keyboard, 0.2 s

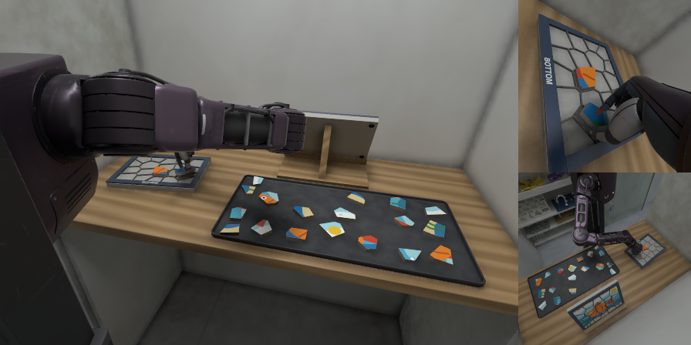R -229 440 792, -1 100 2, -63 -2 77, 16, tips 13 20 104, 13 58 105, 5 38 53, -9 36 47, -18 35 42. Base. Camera 1307, 0 50 87, 100 0 0

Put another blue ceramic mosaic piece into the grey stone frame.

> a1 f4 s1 x16
